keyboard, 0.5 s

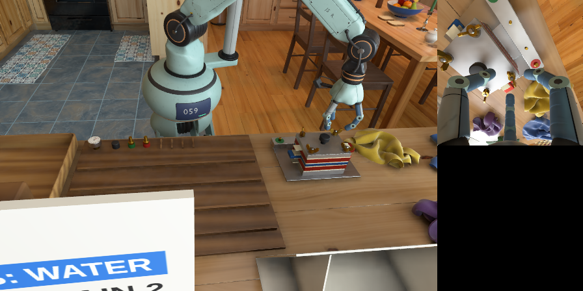R 401 536 795, 0 100 1, 86 -1 52, 56, tips 0 -37 147, 31 18 146, -31 18 147. Base. Camera 681, 3 63 77, 100 -5 0

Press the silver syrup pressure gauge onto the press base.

> a119 r9 s1 e17 x1
